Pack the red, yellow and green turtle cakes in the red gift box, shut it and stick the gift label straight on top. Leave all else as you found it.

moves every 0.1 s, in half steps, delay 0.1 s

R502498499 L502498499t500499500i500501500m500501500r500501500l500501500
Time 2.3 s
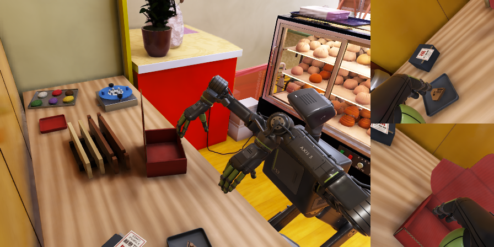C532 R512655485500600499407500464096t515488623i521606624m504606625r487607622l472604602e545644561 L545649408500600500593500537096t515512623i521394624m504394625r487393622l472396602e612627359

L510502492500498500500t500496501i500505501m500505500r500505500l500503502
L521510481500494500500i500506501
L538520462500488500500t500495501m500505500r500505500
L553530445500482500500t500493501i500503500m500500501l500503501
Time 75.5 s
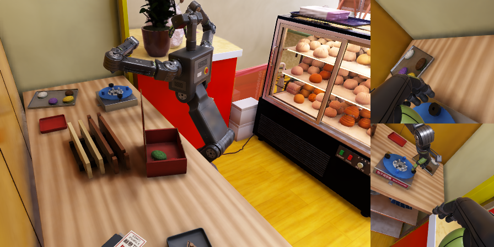C532 R491615729493600498404493474096t515488623i521606624m504606625r487607622l472604602e550615788 L394661676499600500600501490071t515496624i521411625m504410626r487410622l473409609e405618597

L438508482502506499500
L422512476502508499500
L411514469502510500500
L409514469502512500500
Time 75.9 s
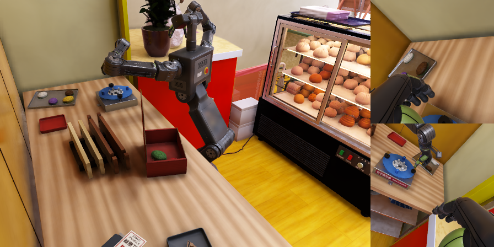C532 R490615730493600498404493474096t515488623i521606624m504606625r487607622l472604602e550615788 L380664672500600501599500485071t515496624i521411625m504410626r487410622l473409609e406623591

L407516468502512500500
L407520470501512502500e507512481
L408522470501512502500e502512492
L408522470501512502500e499516498
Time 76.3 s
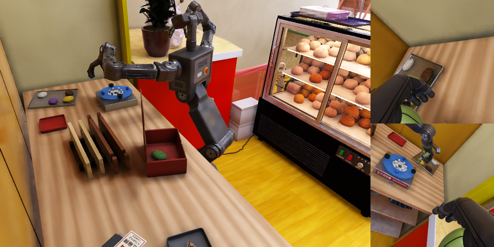C532 R490615730493600498404493474096t515488623i521606624m504606625r487607622l472604602e550615788 L359668665500600502597500476071t515496624i521411625m504410626r487410622l473409609e408627586

L411526469501512502500e495516505
L411526469500512502500e493512511
L411526467500512502500
L412526463500512502500
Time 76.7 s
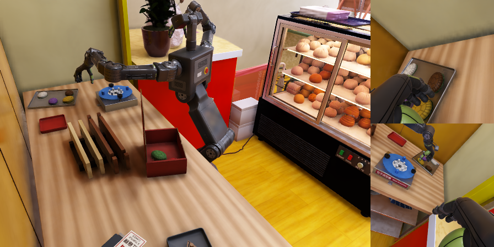C532 R490615730493600498404493474096t515488623i521606624m504606625r487607622l472604602e550615788 L338674658500600501594500467071t515496624i521411625m504410626r487410622l473409609e407630587

L413526461501510502500
L415526462501510502500
L421532461500512502500
L432536466500512502500
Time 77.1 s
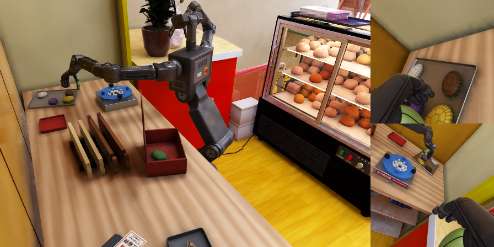C532 R490615730493600498404493474096t515488623i521606624m504606625r487607622l472604602e550615788 L319681649500600501591501459071t515496624i521411625m504410626r487410622l473409609e404634593

L458536479500510502500
L483532494500508500500
L498518500
hold
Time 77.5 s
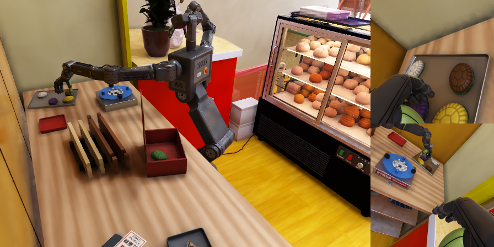C532 R490615730493600498404493474096t515488623i521606624m504606625r487607622l472604602e550615788 L311689645500600501588500453071t515496624i521411625m504410626r487410622l473409609e401639601

hold
hold
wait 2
L503496503
L503496505
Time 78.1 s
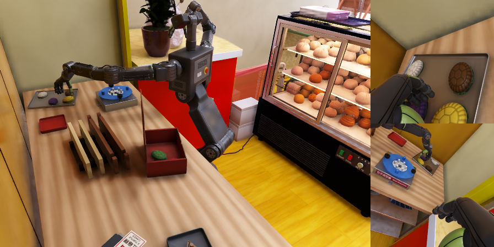C532 R490615730493600498404493474096t515488623i521606624m504606625r487607622l472604602e550615788 L311689645500600501588501453071t515496624i521411625m504410626r487410622l473409609e401640602

hold
hold
hold
L504514501500498502500
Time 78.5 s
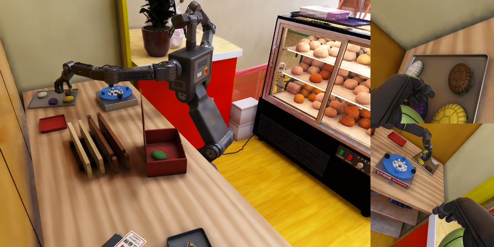C532 R490615730493600498404493474096t515488623i521606624m504606625r487607622l472604602e550615788 L311689646500600501588501453071t515496624i521411625m504410626r487410622l473409609e401640602

L506528501
L506534500
L504532499t500494500i500505500m500505500r500504500l500505501
L502528499l500505501e499506504
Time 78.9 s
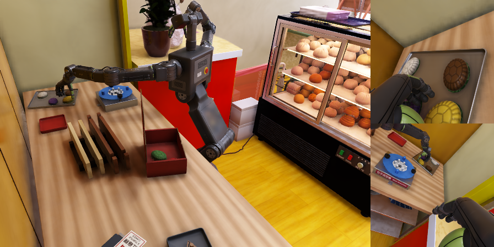C532 R490615730493600498404493474096t515488623i521606624m504606625r487607622l472604602e550615788 L311695646499600501589501454071t515496624i521411625m504410626r487410622l473409609e401642601

L502520500i500505500m500505500r500504500l500504500
L502510500i500501500m500501500r500505500l499500499
Lt500494500i500503500m500502500l499498498
Lt500498500i500501500m500501500
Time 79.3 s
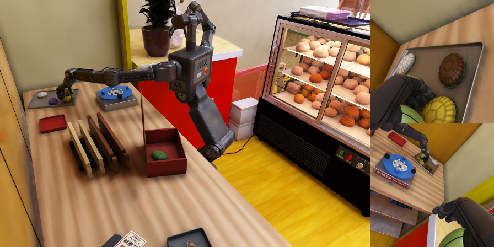C532 R490615730493600498404493474096t515488623i521606624m504606625r487607622l472604602e549615788 L311699646499600501589501454060t515491624i521416625m504416625r487416622l474418611e401643602

Lt500495500i500503500m500502500r500505500l499503498
Li500504500
Lt500495500m500502500r500505500l500504500
Lt500495500i500505500m500503500
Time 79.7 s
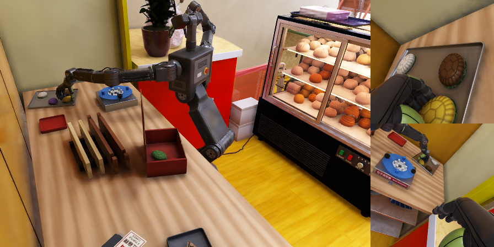C532 R490615730493600498404493474096t515488623i521606624m504606625r487607622l472604602e549615788 L311699646499600501589501454056t515488624i521417625m504417626r487421622l472420609e401643602

hold
Lt500495500r500501500l500501500
Lt501494500r500501500l500501500
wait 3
L502498499t501494499i500505499m500502499r500501500l500501500
hold
hold
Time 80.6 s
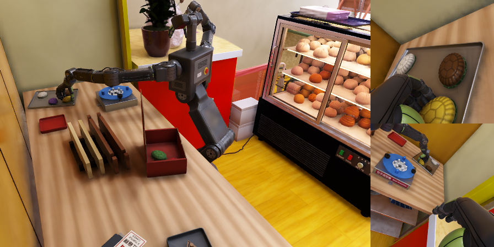C532 R490615730493600498404493474096t515488623i521606624m504606625r487607622l472604602e549615788 L311699646499600501589501454053t515486624i521419625m504419625r488424622l472422609e401643602

hold
L504488499
L504476499
L502468500
L504466501
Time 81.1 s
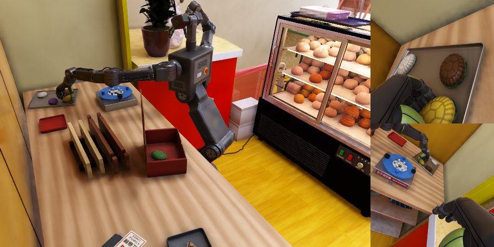C532 R490615730493600498404493474096t515488623i521606624m504606625r487607622l472604602e549615788 L311697646499600501589501454052t516486624i521419625m504420625r488424622l472423609e401643601

L510462502t500494500i500504500m500502500r500501500l500501500
L512456503
L513458505
L511464505
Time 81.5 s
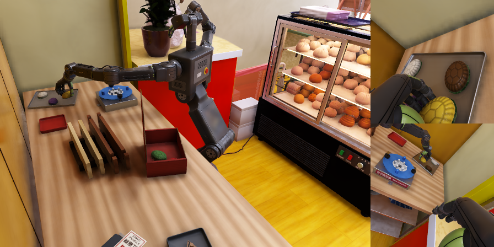C532 R490615730493600498404493474096t515488623i521606624m504606625r487607622l472604602e549615788 L313690646499600501589501454051t515485624i521420625m504420625r488425622l472423609e402639599

L508480502
hold
hold
L518492509500498500500
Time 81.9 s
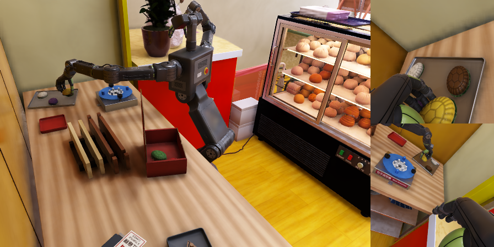C532 R490615730493600498404493474096t515488623i521606624m504606625r487607622l472604602e549615788 L314686647499600501589501454050t515485624i521420625m504420625r488425622l472423609e402638598

L538486522500496500500
L561476534500492500500
L579472545500490500500e515474467
L589468554500490500500i500505500m500502500r500501500l500501500
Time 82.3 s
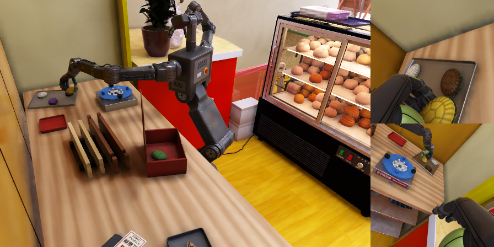C532 R490615730493600498404493474096t515488623i521606624m504606625r487607622l472604602e549615788 L321683651499600501590501457050t515485624i521420625m504420625r488425622l472423609e404636593

L593468557500490498500
L593470557500488498500
L593470557500488498500
L593468557500490498500
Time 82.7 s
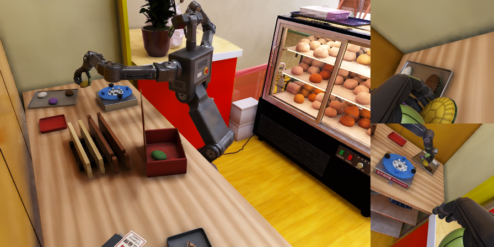C532 R490615730493600498404493474096t515488623i521606624m504606625r487607622l472604602e549615788 L340677663499600501594501465049t515485624i521421625m504421625r488426622l472424609e406631589

L593468557500490498500
L593470557500490500500e492472531
L591470554500488500500
L591468554500488498500
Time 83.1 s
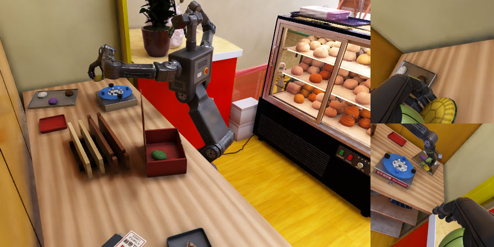C532 R490615730493600498404493474096t515488623i521606624m504606625r487607622l472604602e549615788 L360671675499600501596501472049t515485624i521421625m504421625r488426622l472424609e405627593

L591468556500490498500
L593470557499490498500
L591470554500490498500e494462571
L590470552500490500500e498460572
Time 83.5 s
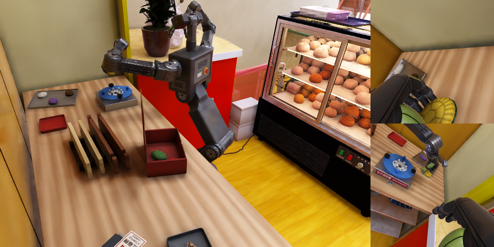C532 R490615730493600498404493474096t515488623i521606624m504606625r487607622l472604602e549615788 L380665687499600501598501481049t515485624i521421625m504421625r488426622l472424609e403621605

L583470548500490500500e503464577
L565478537500492498500
L545484526500494498500
L522492512
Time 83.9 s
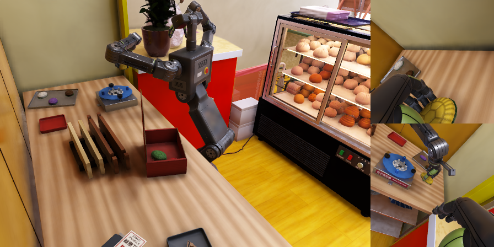C532 R490615730493600498404493474096t515488623i521606624m504606625r487607622l472604602e550615788 L397659698499600501599501488049t515485624i521421625m504421625r488426622l472424609e403614619

L506496501
hold
hold
L501498496
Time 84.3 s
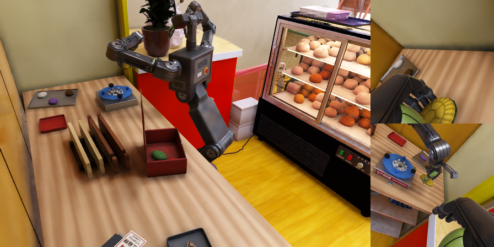C532 R490615730493600498404493474096t515488623i521606624m504606625r487607622l472604602e550615788 L400659700500600501599500489049t515485624i521421625m504421625r488426622l472424609e403613622

hold
B498501502
B490503510
B479505521
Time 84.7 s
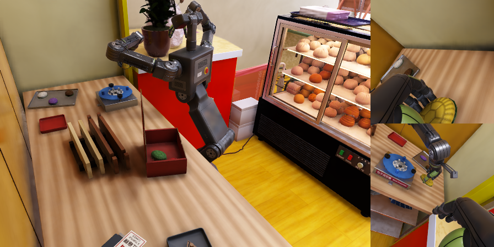C532 R490615730493600498404493473096t515488623i521606624m504606625r487607622l472604602e550615788 L400659699500600501599500489049t515485624i521421625m504421625r488426622l472424609e403613622

B468508533
B458510543
B450512551
B444513557
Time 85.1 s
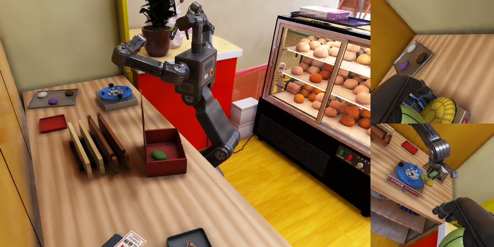C532 R494615715493600497407493463096t515488623i521606624m504606625r487607622l472604602e547614781 L408659674500600501600500500049t515485624i521421625m504421625r488426622l472424609e417613601

B439513562
Lt501494499i499504500 B436513565
B436513566
B437514565
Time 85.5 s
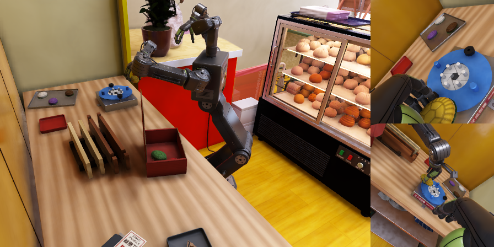C532 R505615691494600496416493446096t515488623i521606624m504606625r487607622l472604602e544614766 L428659635500600501598500519049t516484624i521421625m504421625r488426622l472424609e449613566

B439513561
B444512556
B452511550
B460510541
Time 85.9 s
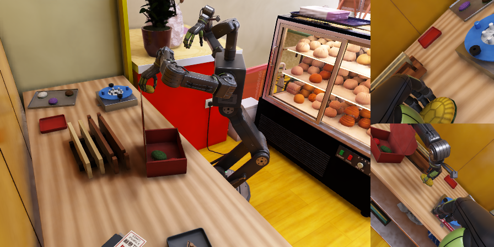C532 R518614672495600496426493433096t515488623i521606624m504606625r487607622l472604602e544615751 L450659604500600501594500535048t516484624i520421626m504421625r488426622l472424609e488613537

L495500505498500500500 B470507531
B480505521
B491502510
B498504503
